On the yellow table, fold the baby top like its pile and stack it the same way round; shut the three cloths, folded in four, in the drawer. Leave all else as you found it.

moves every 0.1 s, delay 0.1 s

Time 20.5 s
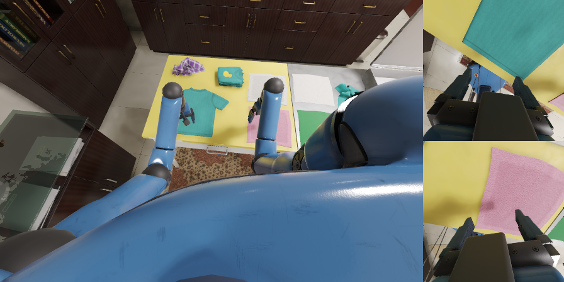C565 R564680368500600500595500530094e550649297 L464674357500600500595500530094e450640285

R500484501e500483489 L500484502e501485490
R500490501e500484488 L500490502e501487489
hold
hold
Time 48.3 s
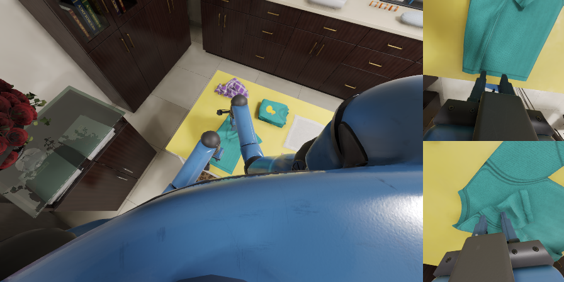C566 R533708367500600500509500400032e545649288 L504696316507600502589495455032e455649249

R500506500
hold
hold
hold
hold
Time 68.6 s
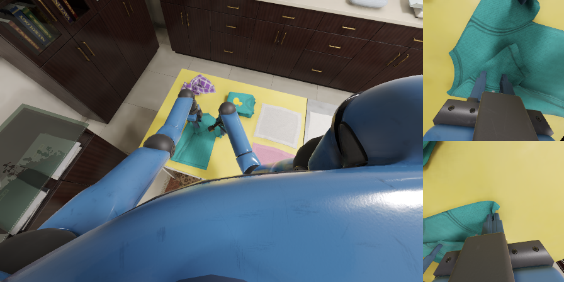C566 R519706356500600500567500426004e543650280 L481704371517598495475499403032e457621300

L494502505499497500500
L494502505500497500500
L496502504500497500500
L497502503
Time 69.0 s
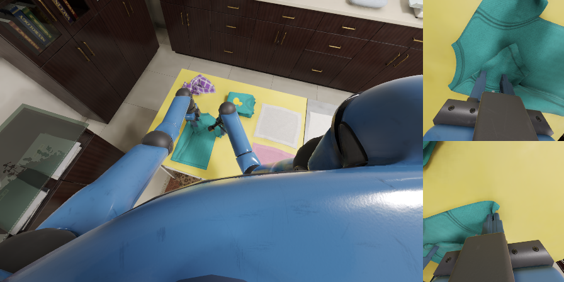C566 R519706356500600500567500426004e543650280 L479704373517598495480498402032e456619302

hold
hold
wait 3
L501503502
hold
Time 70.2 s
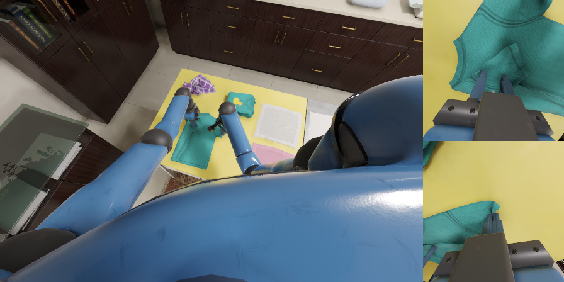C566 R519706356500600500567500426004e543650280 L478704373517598495482498402032e456618303

L495502504499497501500
L495503504
L495502504500498500500
L495502503499497500500
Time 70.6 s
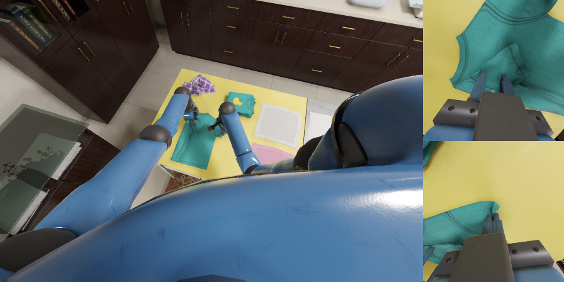C566 R519706356500600500567500426004e543650280 L476704375516599494486497401032e456615306

hold
L499502503
hold
hold
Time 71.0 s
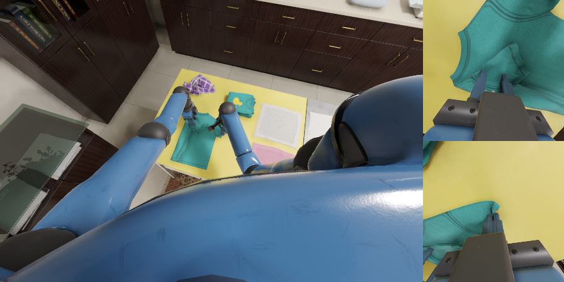C566 R519706356500600500567500426004e543650280 L475704375516598494488496401032e455613307

hold
L500495502500499500500
L499486502500497500500
L499481501500495500500
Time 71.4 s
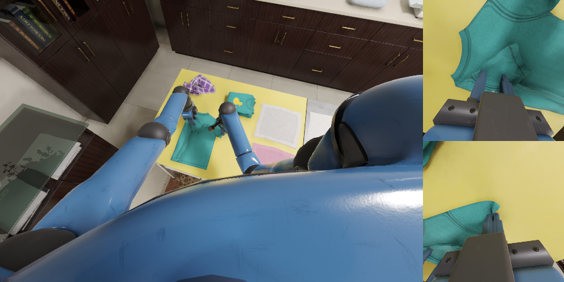C566 R519706356500600500567500426004e543650280 L475703375516598494489496401032e455615306

L499480500499493501500
L500485496499489501500
L502492492500486501497
L503496487499485501500
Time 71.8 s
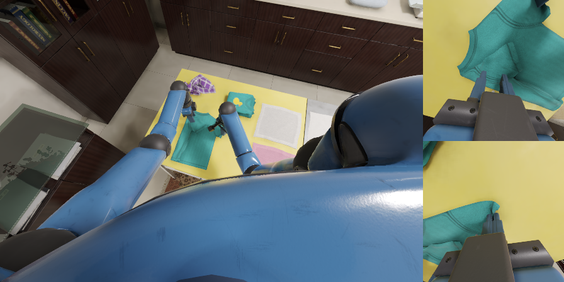C566 R519706356500600500567500426004e543650280 L474694375516599496501496400032e454623299

L503497482499484501500
L504497477500484501500
L505498474500485501500
L505499472499485501500
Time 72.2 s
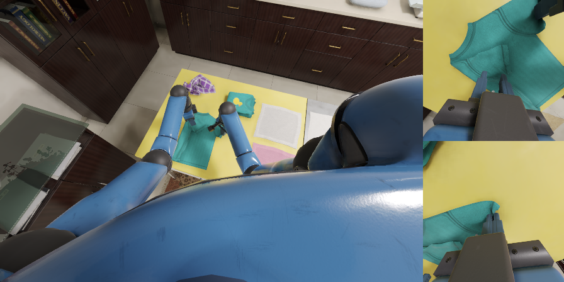C566 R519706356500600500567500426004e543650280 L475692366515599500525496403029e454633288

L505499470499485501497
L505500468499485501500
L505501469499485501500
L505501470499484501500
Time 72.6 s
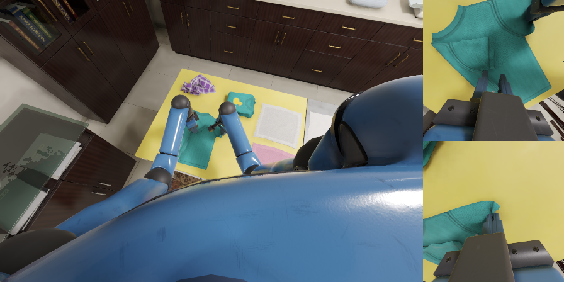C566 R519706356500600500567500426004e543650280 L477690353513599502546496411026e453642274

L506502471500484501500
L507503472500485501500
L509504471500486500500
L511505469500485501500
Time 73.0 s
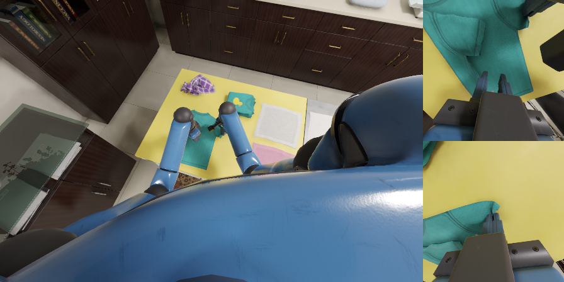C566 R519706356500600500567500426004e543650280 L480690340511599505566497425026e453647261

L513507468501485501500
L514508468501485501500
L513509468501485501500
L513510470501485501500
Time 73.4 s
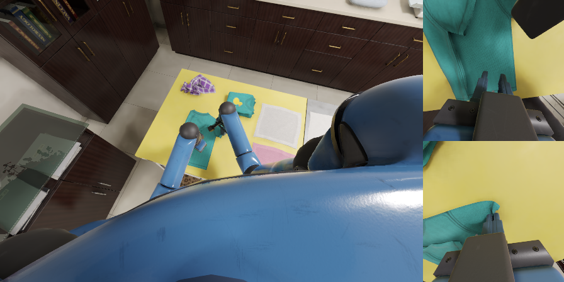C566 R519706356500600500567500426004e543650280 L485693326507599509581499442026e451650248

L512511471500485500500
L511513474500486500500
L508514479500489500500
L506515484500492500500
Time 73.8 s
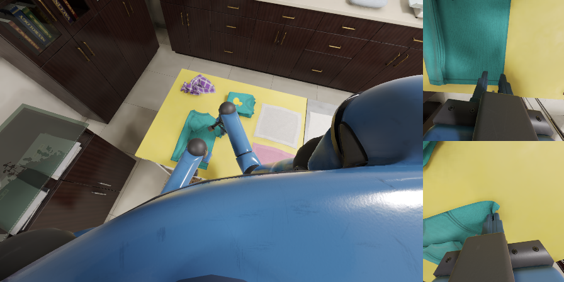C566 R519706356500600500567500426004e543650280 L490697313504599512592501462026e447651238

L504514490500495499500
L502509496
L500504499
L500502500499500500500
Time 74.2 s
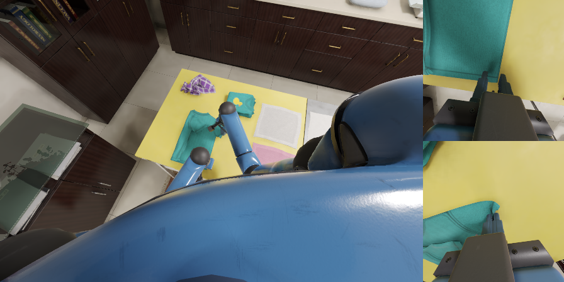C566 R519706356500600500567500426004e543650280 L492702308504599512595500470026e445651234

hold
L500501501
hold
L500503501
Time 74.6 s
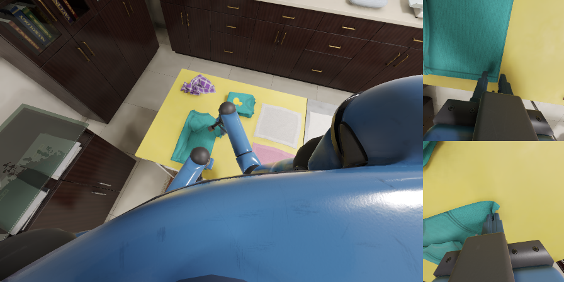C566 R519706356500600500567500426004e543650280 L492702307504599512595500470026e445651235

L500506500
L500507500
L500507500
L500507500
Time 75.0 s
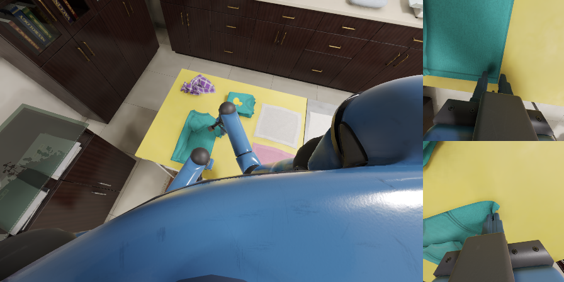C566 R519706356500600500567500426004e543650280 L492703307504599512595500470026e445651234

L500506500
L500504500
hold
hold
hold
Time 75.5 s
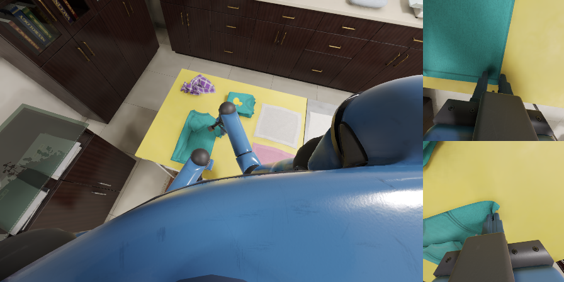C566 R519706356500600500567500426004e543650280 L492705307504599512595500470026e445651234

hold
hold
hold
L500501500
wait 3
L500502501
L500503501
L500504501
L500504501
L499504501500500500493
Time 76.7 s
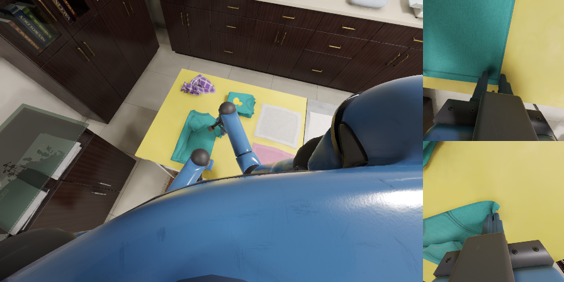C566 R519706356500600500567500426004e543650280 L492705307504599512595500470026e445651234

L498504501
L497504502500500500490
L496504502500500500490
L496504502500500500490
L496504501499500500492
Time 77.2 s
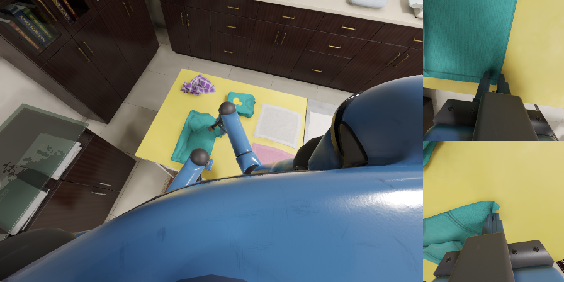C566 R519706356500600500567500426004e543650280 L491705307503599512595500470016e445651234

L496504501499500500492
L497504501500500500497
L498505501
hold
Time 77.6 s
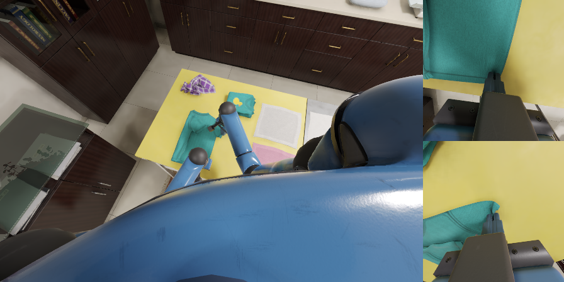C566 R519706356500600500567500426004e543650280 L490705308503599511595500470003e445651234

L499504500
hold
hold
hold
hold
hold
hold
hold
hold
hold
hold
hold
hold
hold
hold
hold
hold
hold
hold
hold
hold
hold
hold
hold
L499505501
hold
L499504500
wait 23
R499501500500498500500 L499503501
R499497500499496499500 L499501501499500499500
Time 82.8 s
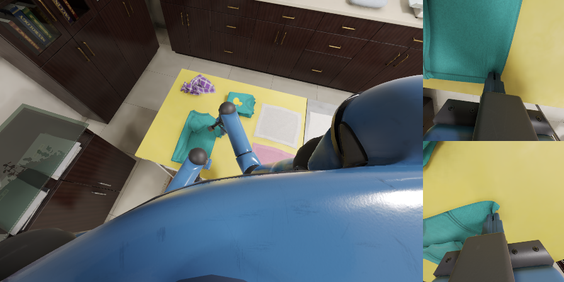C566 R519706356500600500567500426004e543650280 L489705308503599512595500470003e445651234

R498491501499494499500 L499499500499500498500
R496486502500492498500 L498496500500500498500
R495485501500491498500 L497495500500499498500
R494485501499491498500 L497495501499499498500
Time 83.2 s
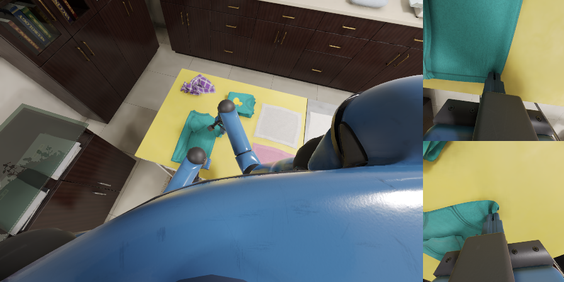C566 R518702356502600499573498432004e543650281 L489704307506599511595498469003e444651232

R492485503499491498500 L498495501499500498500
R491486503499491498500 L498496501499500497500
R489488503498492498500 L496497501
R487488504498492498500 L495496502500500498500
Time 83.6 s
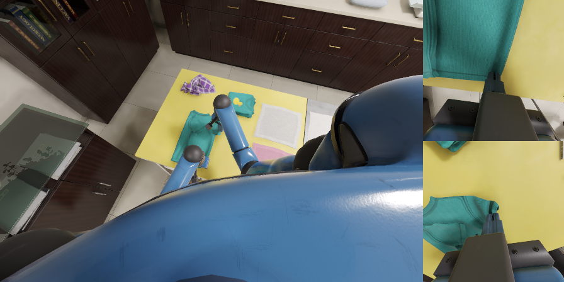C566 R515695357505600499582495443003e541649284 L488701308509599509595494470003e444651232

R486489504499491498500 L494496502500500498500
R485490504499491498500 L494497501499499498500
R484492504498492499500 L494498501499499498500
R484493504498492499500 L494499502499500498500
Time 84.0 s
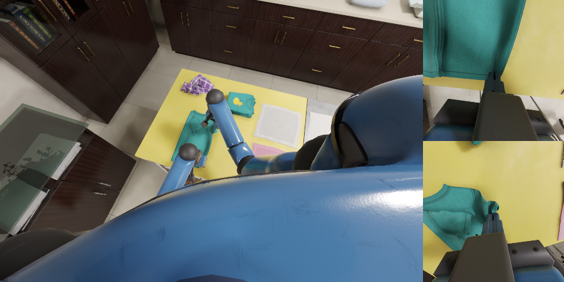C566 R509689359509600497588491454003e537648289 L485699309512599509595491471003e444651232

R483495504499492498500 L494499502499500498500
R483496505499492498500 L494498502
R483496505499492499500 L493499501500500498500
R482497505498492499500 L493500501499500498500
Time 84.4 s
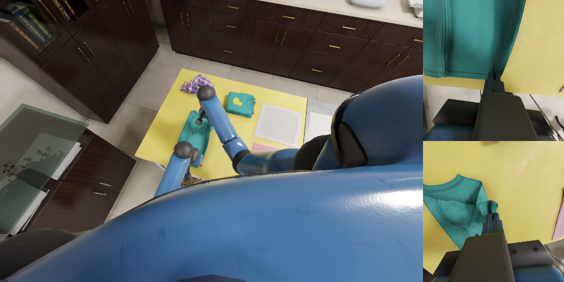C566 R501686361512599496593488465003e532646294 L483698310515599508595488471003e444651232

R482499505498492499500 L493501501499500498500
R482501505498492499500 L493501502500499498500
R482503505499492498500 L493502502500499498500
R481503505499491498500 L493502502499500498500
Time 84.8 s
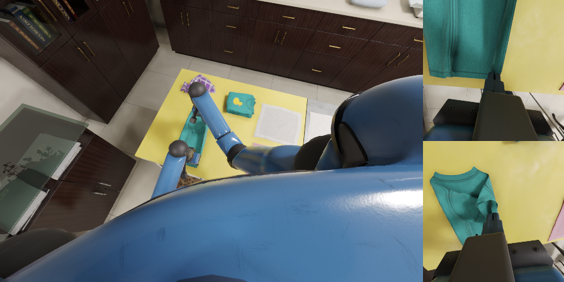C566 R494685363514599495596485477003e527643299 L480698310518598507595485472003e444651231

R482504504498492499500 L494502502499500498500
R483505504498492499500 L494501502499500498500
R483506505498491499500 L494502502499500498500
R483507505498491499500 L494503502500499498500
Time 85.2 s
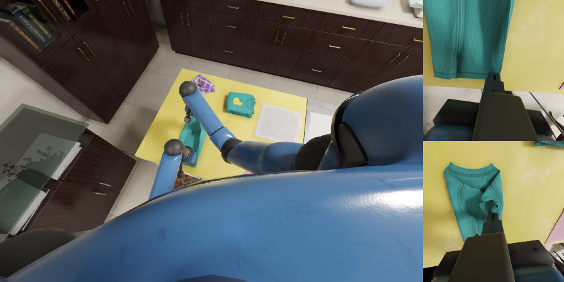C566 R486687365517598494598482490003e521639303 L477698311521598505594481472003e444651231

R484509504498491499500 L494504502500499498500
R485511504498491498500 L494504501499500498500
R487513503497491498500 L495504501499500498500
R489513503497491499500 L496505501499500498500
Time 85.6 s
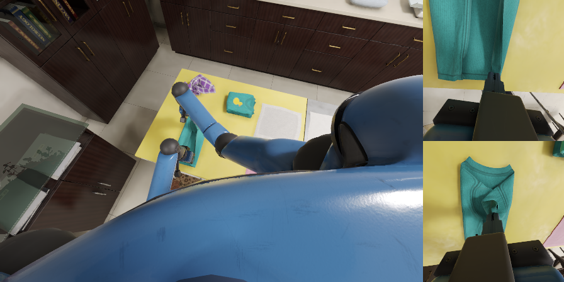C566 R479690367521598493598480504003e515635308 L474699312524597505594478473003e444651231

R492513503498491499500 L497506501499500498500
R493514502498491499500 L497506501499499498500
R494515501497492499500 L498505500499499498500
R495514501497492499500 L499505500500500498500
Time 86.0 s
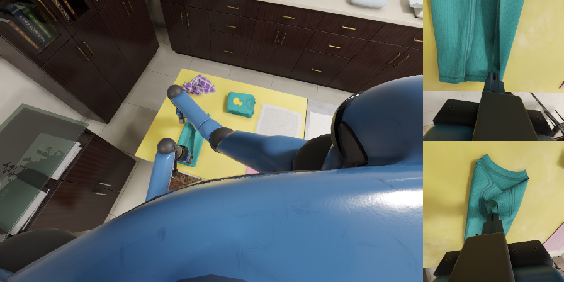C566 R475696368524597492596478519003e511631311 L472701312527596503593475474003e445651231

R497512501498493499500 L499505500500500498500
R499509501499495500500 L499504500
hold
R500502500
